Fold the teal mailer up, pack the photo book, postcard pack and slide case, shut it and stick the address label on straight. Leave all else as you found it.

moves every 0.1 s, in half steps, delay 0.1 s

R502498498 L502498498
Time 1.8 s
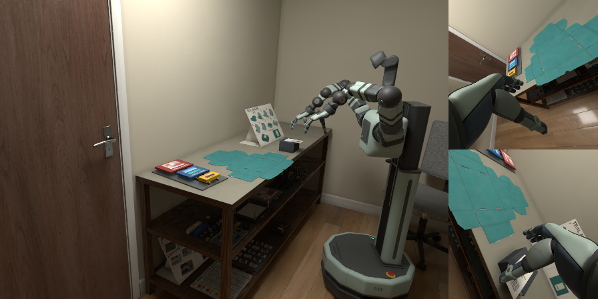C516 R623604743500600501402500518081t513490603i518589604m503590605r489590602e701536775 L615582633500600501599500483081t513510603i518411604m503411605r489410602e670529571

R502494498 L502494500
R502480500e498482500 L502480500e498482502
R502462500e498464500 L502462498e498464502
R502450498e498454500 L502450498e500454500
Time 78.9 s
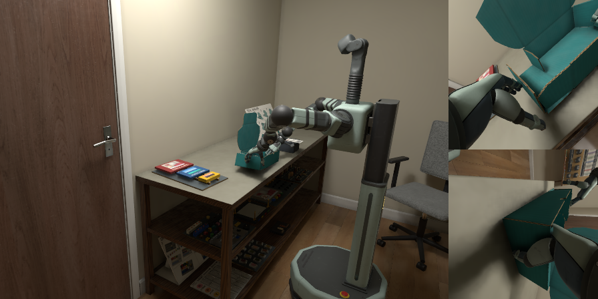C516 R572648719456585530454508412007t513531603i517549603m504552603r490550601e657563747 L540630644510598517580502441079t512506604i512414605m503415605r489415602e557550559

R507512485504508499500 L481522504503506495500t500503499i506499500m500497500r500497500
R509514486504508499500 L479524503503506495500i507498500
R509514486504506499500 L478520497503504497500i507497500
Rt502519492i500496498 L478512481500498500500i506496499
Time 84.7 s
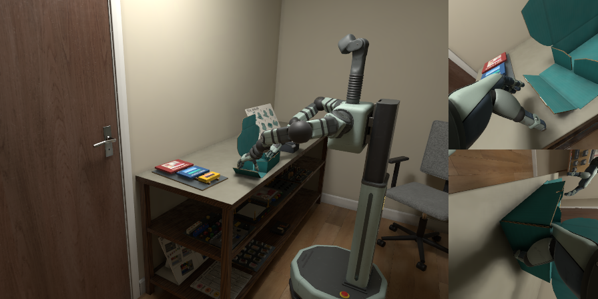C516 R572648716461584537447512416006t513533603i517550603m504552603r490551601e655562746 L531633624517593534587502451079t513506605i518415606m504414606r490412602e570561537

hold
hold
Rt503513494
hold
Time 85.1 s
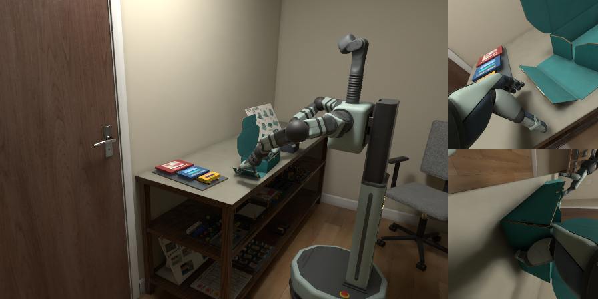C516 R572648716461584537447512416006t513533603i517550603m504552603r490551601e655562746 L530639624519593533587500450081t513509604i518415605m504413605r490412602e568561539

Rt503513495
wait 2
L518516519507494495500
L537530537514490493500
L543530547516492493500
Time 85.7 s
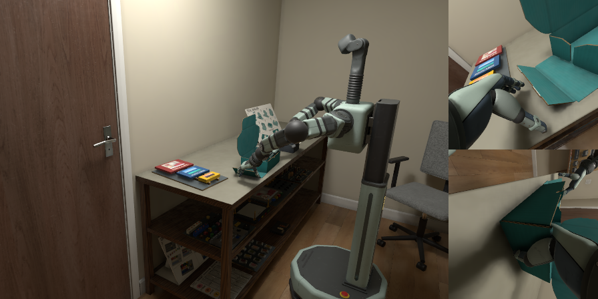C516 R572648716461584537447512416006t513532603i517550603m504552603r490550601e655562746 L533642626520591536588500453081t513509604i518415605m504413605r490412602e568561540

Rr500497499 L538518550513496495500
L532504550509498498500e477508530
L526488547506500501500i500497499
L522462540498506508500
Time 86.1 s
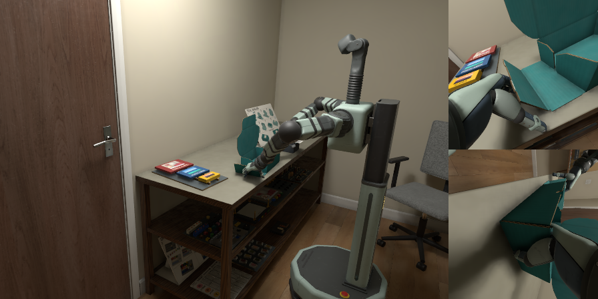C516 R572648716461584536447512416006t513532603i517550603m504552603r490550601e655562746 L540644636521587544590501456081t513509604i517415605m504413605r490412602e563563546

L517442535491512512500
Rr500497499 L515440534485520513500
L515448534479526512500
L513458532477530511500i503500500
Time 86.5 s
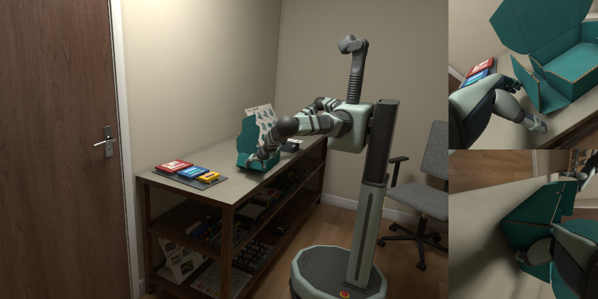C516 R572648716461584537447512416006t513532603i517549603m504552603r490550601e655563747 L542634643518592536585504447081t513509604i515411604m504413605r490412602e561558550

L512466529477530513500i504500500
L512474529478532514500i504500500
L511480531480532514500t500497501i503501501m500501500r500503500
L509486531484534515500t500495501i501501500
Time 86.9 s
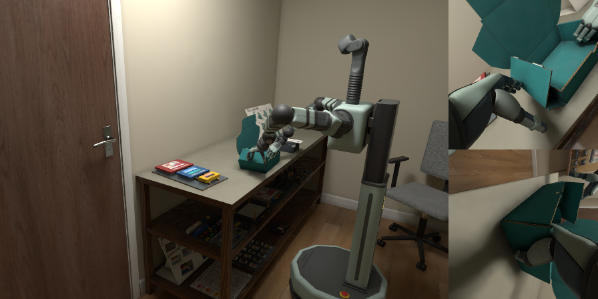C516 R572648716461584537447512416006t513532603i517549603m504552603r490550601e655563747 L544628648515597520574503432081t513509604i517413605m504413605r490412602e557549560

L509490531489534514500t500485503i500507502m500504500r500505500
L507494530491536512500t501471502i499515503m500508501
L506496530495536513500t501467499i500519503m500510500r500504500
L504498526499536514500t502464494i500523502m500511500e495506515
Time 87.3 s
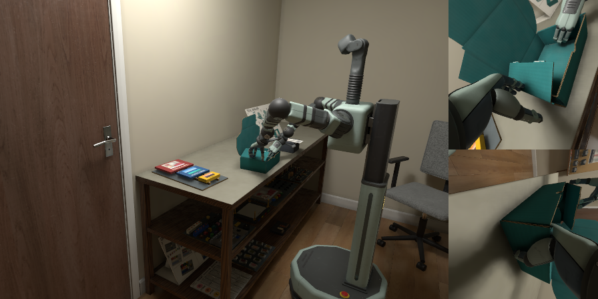C516 R572648716461584537447512416006t513532603i517549603m504552603r490550601e655563747 L545626655507599507552503414057t513489607i517420607m504418606r490417602e555544569

L503500523501536513500t502473490i500520499m500514498r500503500
L501502523500536508500t499518499i501499497m500507499r500511500
L501506523498536508500t498525503i502495496m500505500r500513500
L499506520496538507500t498529504i502487496m500498501r500507500
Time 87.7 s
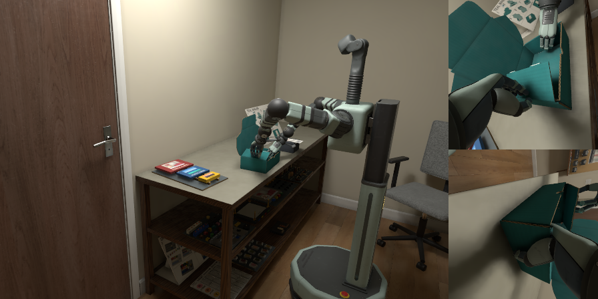C516 R572648716461584537447512416006t513532603i517549603m504552603r490550601e655563747 L545625660501600506527506404024t514471603i517439606m504431605r490425602e554545572

Rr500497498 L499508520496538507500t499517501i502484498m500494501r500498500
L498510520494538507500t500513500i501481498m500491500r500492500
L498512520493536505500t500509500i500486500m500489500r500492500
L498514518493536505500i499497502m500489500
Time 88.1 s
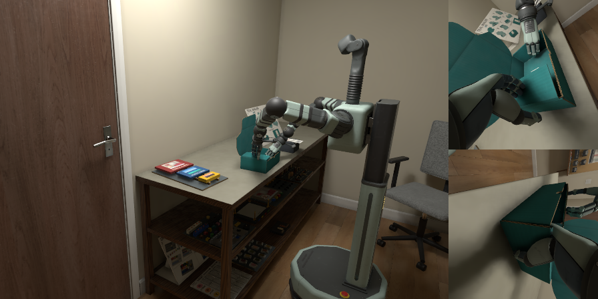C516 R572648716461585537447512416006t513532603i517549603m504552603r490550601e655563747 L545627664497600503499503400060t512496605i519420603m504427605r490424602e553544578

Rr500498499 L498514516493534505500i499503502m500491500
L498510510495522503500i499505502m500494500
hold
hold
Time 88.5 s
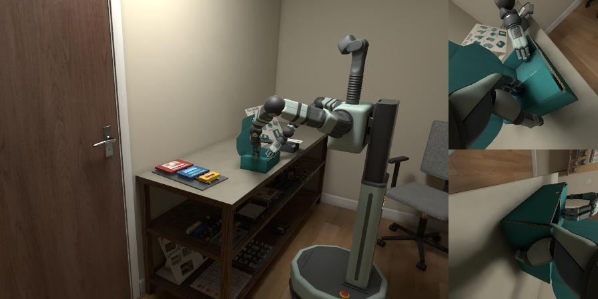C516 R572648716461585536447511416006t513532603i517549603m504552603r489550600e655563746 L544629667495600500479499402068t512500605i518421605m503418605r490421602e552544585

Lm500500501
L500500502500502500500i500502500r500502500
L492508506508512502500i501500500
L485518511514522503500t501492500i500505500m500503500r500504500
L487522511507524506500t501477499i500512501m500508500
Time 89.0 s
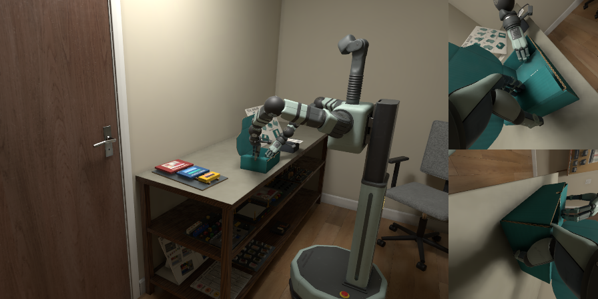C516 R572648716461585537447512416006t513532603i517549603m504552603r489550600e655563747 L544629667495600501478500403067t512500605i517422605m504418605r490422602e552545585

Rr501498499 L493520513494520509500t502471497i499516500m500510499r500503500
L497518512488514509500t503464490i499523497m500515498r500502500
L500516508488508508500t499509500i500499499m500504500r500503500
L503518507t499513500i500493500
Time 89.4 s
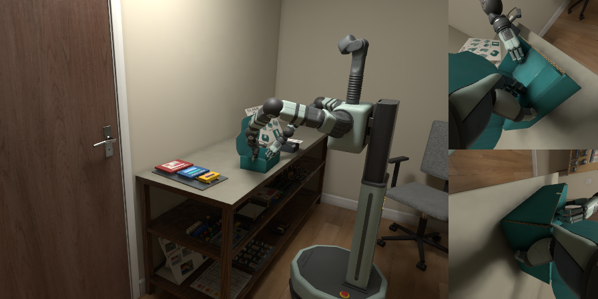C516 R572648716461584537446512416006t513532603i517549603m504552603r490550600e655563747 L541633670490599502462498407039t513483604i517435606m504428605r490426602e552546591

Rr500499500 L505522503500502500500t500511500i501493500m500501501r500507500
L500520498502498498500t500507500i501495500m500500501r500503500
L497516493505498497500t500498500i500499500e494522488
L497516493505498497500t501491500i500504500m500502500r500502500
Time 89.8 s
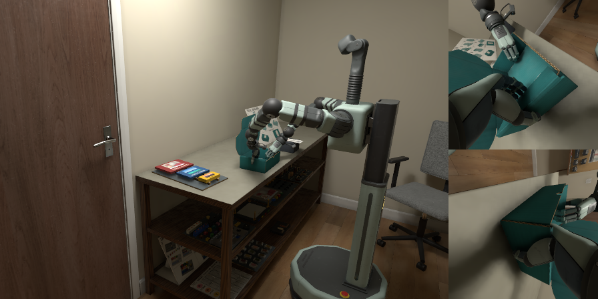C516 R573648716461584537446512417006t513532603i517549603m504552603r490549600e655562746 L541637670489599501461496408050t512493604i518430605m504430605r490431602e552548594

L497516493505498497500r500505500
L497516493507498497500t501492500i500505500
L497514493507498497500t500494500i500505500m500504500r500505500
L497512493509498496500i500505500r500501500
